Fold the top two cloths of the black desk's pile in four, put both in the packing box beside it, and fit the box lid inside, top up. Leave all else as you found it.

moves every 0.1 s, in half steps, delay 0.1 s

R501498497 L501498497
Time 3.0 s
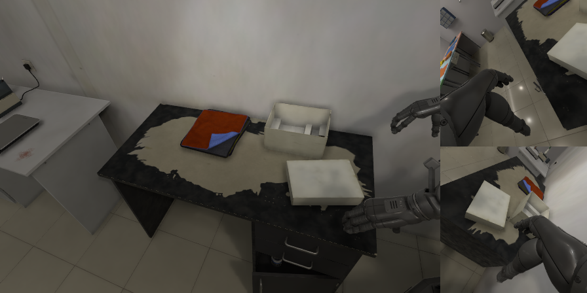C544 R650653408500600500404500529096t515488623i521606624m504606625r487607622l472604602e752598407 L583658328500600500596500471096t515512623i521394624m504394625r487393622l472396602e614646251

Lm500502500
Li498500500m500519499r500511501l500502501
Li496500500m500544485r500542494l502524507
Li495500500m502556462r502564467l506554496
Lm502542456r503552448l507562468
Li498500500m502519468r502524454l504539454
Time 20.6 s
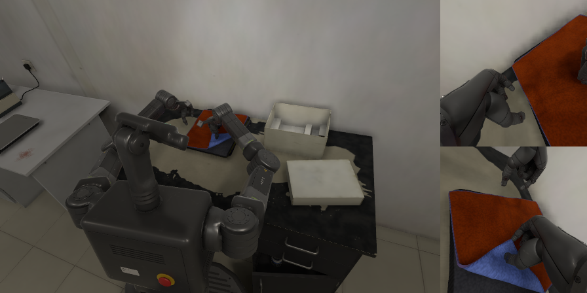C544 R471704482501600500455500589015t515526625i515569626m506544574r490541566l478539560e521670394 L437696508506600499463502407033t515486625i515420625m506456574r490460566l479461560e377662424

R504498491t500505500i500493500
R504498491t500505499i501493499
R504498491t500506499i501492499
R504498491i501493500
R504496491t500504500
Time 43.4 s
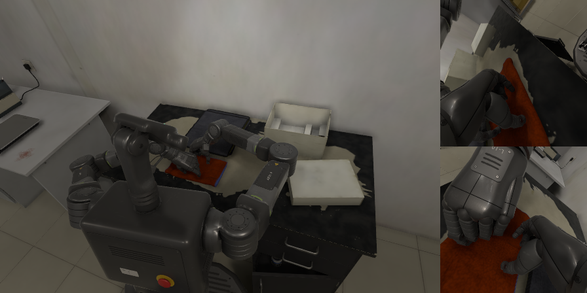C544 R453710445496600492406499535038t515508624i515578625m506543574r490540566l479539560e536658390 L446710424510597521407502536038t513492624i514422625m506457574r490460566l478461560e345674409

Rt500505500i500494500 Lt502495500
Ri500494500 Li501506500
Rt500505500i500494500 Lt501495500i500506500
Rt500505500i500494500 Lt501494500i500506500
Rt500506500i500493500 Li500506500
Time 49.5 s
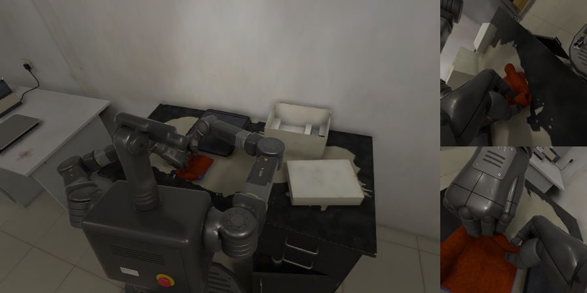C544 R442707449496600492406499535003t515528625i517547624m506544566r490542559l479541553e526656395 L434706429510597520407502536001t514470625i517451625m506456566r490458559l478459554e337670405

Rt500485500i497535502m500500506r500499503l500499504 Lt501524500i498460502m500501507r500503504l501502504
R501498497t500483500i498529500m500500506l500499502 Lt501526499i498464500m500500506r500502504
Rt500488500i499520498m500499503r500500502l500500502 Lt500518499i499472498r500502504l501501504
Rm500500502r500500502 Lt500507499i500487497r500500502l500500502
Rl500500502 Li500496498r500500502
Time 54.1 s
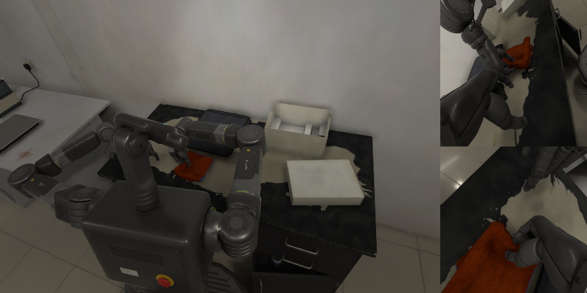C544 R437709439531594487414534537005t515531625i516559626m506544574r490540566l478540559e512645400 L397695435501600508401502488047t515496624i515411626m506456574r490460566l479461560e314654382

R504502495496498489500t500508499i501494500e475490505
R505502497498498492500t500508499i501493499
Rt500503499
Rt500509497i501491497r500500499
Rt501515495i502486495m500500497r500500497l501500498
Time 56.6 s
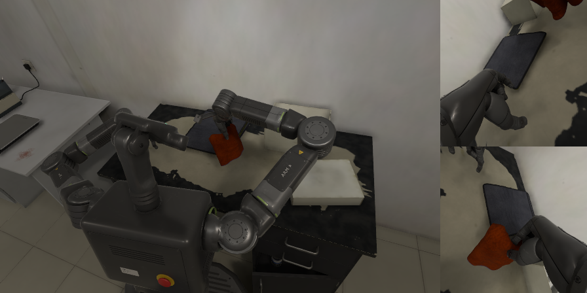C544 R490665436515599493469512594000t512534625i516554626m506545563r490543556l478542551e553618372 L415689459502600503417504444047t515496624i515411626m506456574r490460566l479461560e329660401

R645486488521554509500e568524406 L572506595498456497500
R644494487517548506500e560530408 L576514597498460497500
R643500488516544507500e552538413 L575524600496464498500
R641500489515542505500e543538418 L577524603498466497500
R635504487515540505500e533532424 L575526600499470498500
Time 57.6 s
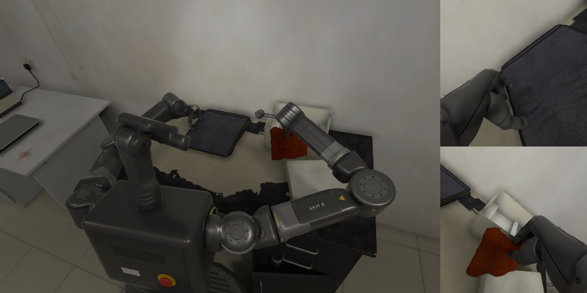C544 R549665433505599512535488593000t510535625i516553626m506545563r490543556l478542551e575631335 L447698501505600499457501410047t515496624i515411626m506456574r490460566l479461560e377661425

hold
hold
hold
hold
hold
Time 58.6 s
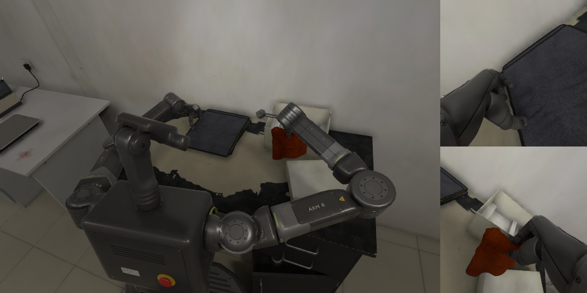C544 R550665433505599512536487592000t510535625i516553626m506545563r490543556l478542551e575632334 L447698503506600499459502409047t515496624i515411626m506456574r490460566l479461560e379661425

hold
hold
hold
hold
hold
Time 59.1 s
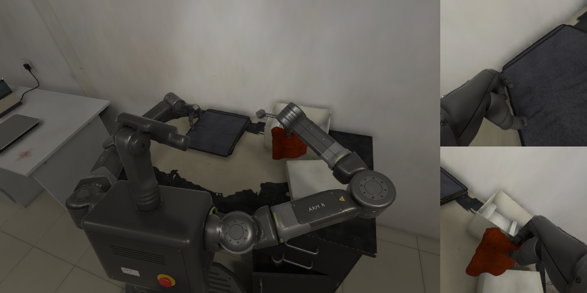C544 R550665433505599512536487592000t510535625i516553626m506545563r490543556l478542551e575632334 L447698503506600499459502409047t515496624i515411626m506456574r490460566l479461560e379661425

hold
hold
hold
hold
hold
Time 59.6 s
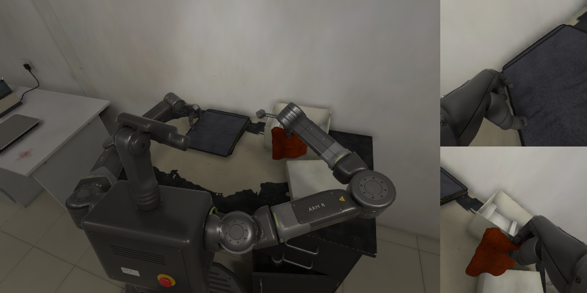C544 R550665433505599512536487592000t510535625i516553626m506545563r490543556l478542551e575632334 L447698503506600499459502409047t515496624i515411626m506456574r490460566l479461560e379661425

hold
R503498510
R509500525
R516504548
R524508567
R528514578e484494557
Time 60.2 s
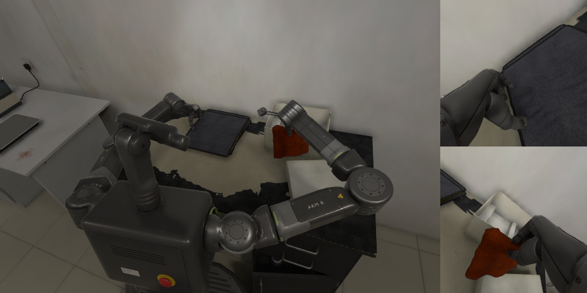C544 R552666437505599512536487592000t510535625i516553626m506545563r490543556l478542551e575631337 L447698503506600499459502409047t515496624i515411626m506456574r490460566l479461560e379661425

R530518577502502499500e481494559
R528528574e480498558 L496496498
R526534566
R523544561
R523546556
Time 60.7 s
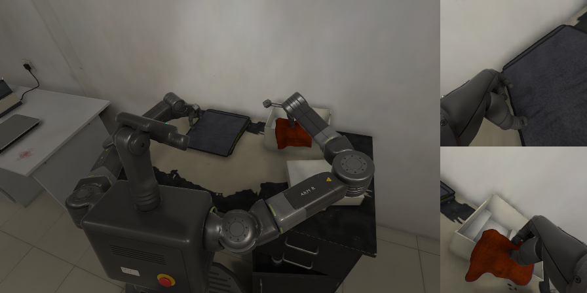C544 R559672456505599512537487592000t510535625i516553626m506545563r490543556l478542551e570631351 L447698503506600499459502409047t515496624i515411626m506456574r490460566l479461560e379660425

R521548553
R518548547503500498500
R517548546
R516548544505500497500
R515546542505500497500
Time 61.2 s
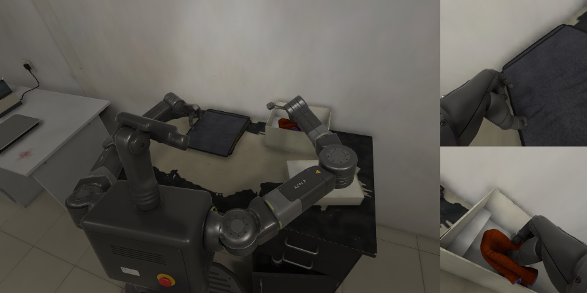C544 R564684469505599513537486592000t510535625i516553626m506545563r490543556l478542551e566636361 L447698503506600499459502409047t515496624i515411626m506456574r490460566l479461560e379660425

R515546538508500498500e480522534
R514542536508500498500
R514540536507500496500
R511538535507500496500
R512534533507500496500
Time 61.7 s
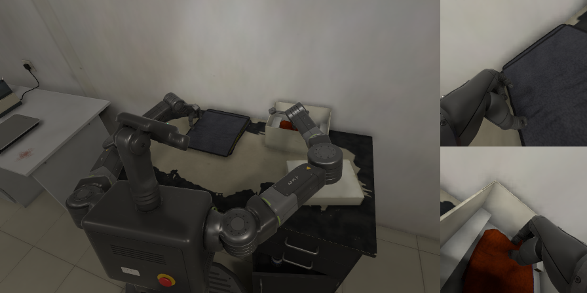C544 R568696479507598517536481591000t510535625i516553626m506545563r490543556l478542551e561642369 L447698503506600499459502409047t515496624i515411626m506456574r490460566l479461560e379661425

R512530530
R511526528506500499500
R507520521
R505512513
hold
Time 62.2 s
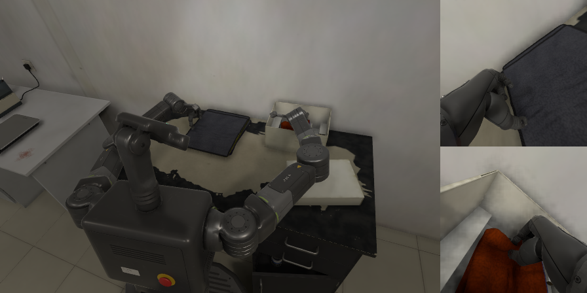C544 R571703486508597521536477591000t510535625i516553626m506545563r490543556l478542551e556648376 L447698503506600499459502409047t515496624i515411626m506456574r490460566l479461560e379661425

R500498500
R496496498502502499500
hold
hold
R499496498
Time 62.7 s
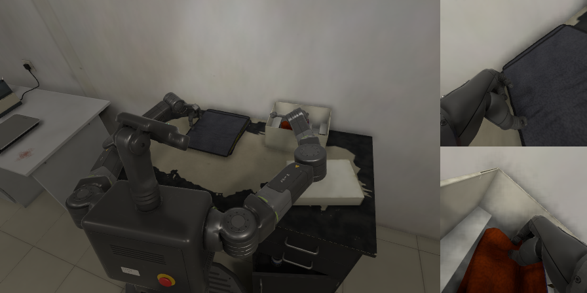C544 R572704488509597522536476590000t510535625i516553626m506545563r490543556l478542551e555648377 L447698503506600499459502409047t515496624i515411626m506456574r490460566l479461560e379661425

hold
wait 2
Rt505510497i501492497m500500501l500500501 Lt500493501i500505500
Rt505498500i500505500m500499505r500498504 Li500511500
Rt505485500i499523501m500499509r500496506l501499504 Lt500494500i500510500
Rt505482500i499526501m500501508r500498505l501498505 Lt500497500i500504500
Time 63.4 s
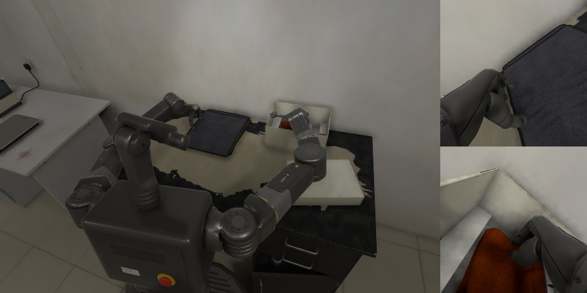C544 R572704488509597522536476590000t510533625i516553626m506544564r490543557l478542551e554649377 L447698503506600499459502409041t515492625i515415626m506456574r490460566l479461560e379661425

Rt503483499i499527498m500500506r500500503 Lt500497500i500502500
Rt500491499i499510497m500499503r500500502 Lt500497500
Rt500497500m500499502r500500502l500500502 Lt500497500i500501500
Rr500500502 Lt500494499i500508499r500500499l500500499
R498496497i500499500r500500502l500500502 Lt500499500i500500499r500501500l500499500
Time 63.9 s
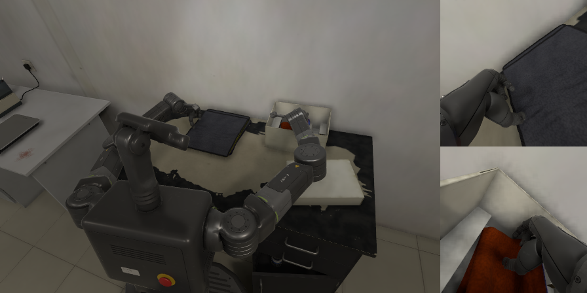C544 R572704488509597522536476590032t515515624i515580625m506543574r490540563l479540557e554649377 L447698503506600499459502409033t515487625i515421626m506456574r490460566l479461560e379661425

R497496495r500500502 Li500499500r500501500l500500501
R497490495 Lr500500501l500500501
R496484493l500499501
R495472491497500499500
R493458488
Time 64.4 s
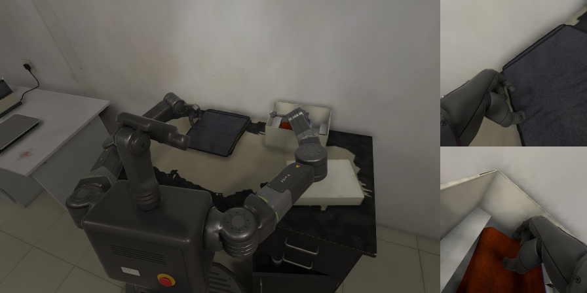C544 R572703487509597522536476590032t515515625i515579625m506544574r490540566l478540559e555648376 L447698503506600499459502409031t515485625i515422625m506456574r490460566l479461560e379661425

R491438484497502502500
R490422478495502503500l501500500e511458487
R489408472493502504500e510450485
R485398469490500503500e507448484
R471400470489500504500e501454490
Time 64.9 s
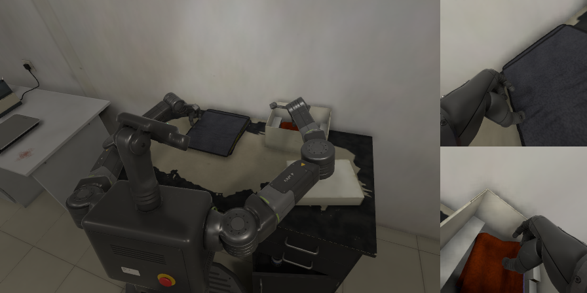C544 R570689483508598518538480590032t515515625i515579625m506544574r490540566l479539559e558640373 L447698503506600499459502409031t515485625i515422625m506456574r490460567l479461560e379661425

R451418475489500504500e495460499
R419444487491500505500e486466508
R388472497492500507500e476476523
R367492505492502507500e465484536
R357498508494502506500e458484543
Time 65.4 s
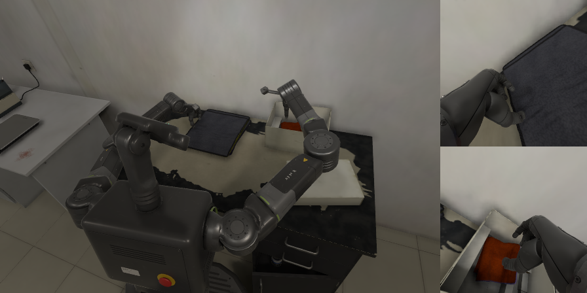C544 R556672478504599511538488592032t515515625i515579625m506544574r490540566l479539559e557630372 L447698502506600499459502409031t515485625i515422625m506456574r490460567l479461560e379661425

R355496509494502506500e450482545
R357498508494502506500e443486549
R359498507495502507500e437490552
R360502509495502507500e434494549
R375514507
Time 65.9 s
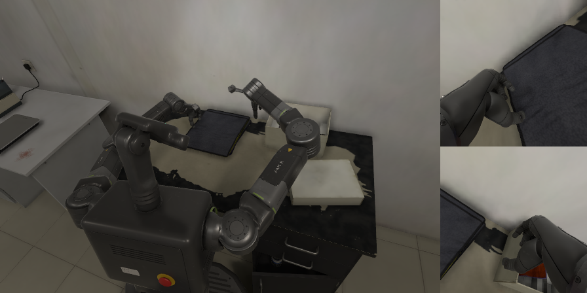C544 R522673480499600506541495591032t515515625i515579625m506544574r490540566l479539559e546626382 L447698503506600499459502409031t515485625i515422625m506456574r490460567l479461560e379661425

R396532504495500503500
R425554501497500502500
R450574501
R464584502e477538520
R469588499
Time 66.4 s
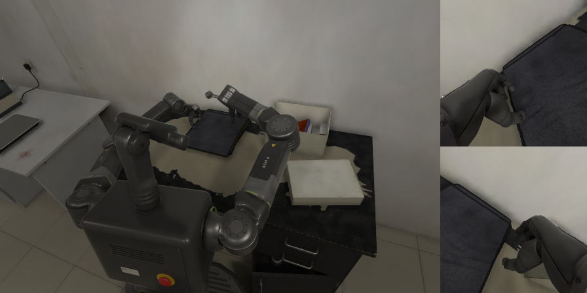C544 R499682482496600503541499591032t515515625i515579625m506544574r490540566l479539559e534629391 L447698503506600499459502409031t515485625i515422625m506456574r490460567l479461560e379661425

R474572499
R481552499
R490528499
R496512498
hold
